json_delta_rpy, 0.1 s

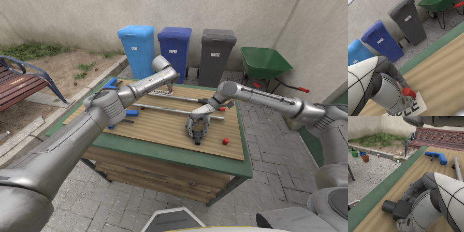R 463 -159 885, -49 10 -87, 19 98 1, 35, tips 14 23 134, 25 74 135, 6 74 135, -11 43 65. L 842 -69 889, 0 0 -100, -94 33 0, 5, tips 16 -36 134, 17 -67 135, 7 -47 73, -11 -44 64. Base. Camera 136 -11 1373, 68 -8 -73, -12 -99 0

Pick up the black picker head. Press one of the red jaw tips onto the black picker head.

{"right": {"position": {"x": 0.1, "y": 0.0, "z": 11.0}, "grip": 0.19, "thumb": {"thumb_x": 0.0, "thumb_y": -0.2, "thumb_z": 0.9}}, "left": {"grip": 0.00, "middle": {"middle_x": 0.0, "middle_y": 0.0, "middle_z": -1.8}, "ring": {"ring_x": 0.0, "ring_y": -0.8, "ring_z": -1.9}}}
